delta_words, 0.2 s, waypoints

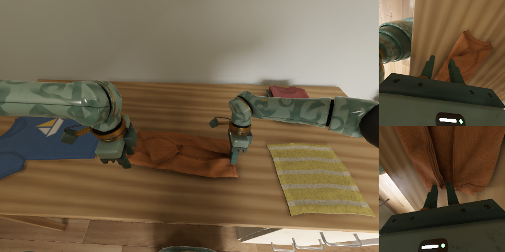R 160 524 286, -2 95 -32, 10 32 94, 22. L -175 405 221, 0 100 -1, -4 1 100, 34. Base. Head 3 50. Camera 1358, 0 77 64, 100 0 0

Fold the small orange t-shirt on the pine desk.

R right 1 up 2 away 5 tipaway 3 ccw 1 L right 0 B500500500 E500500
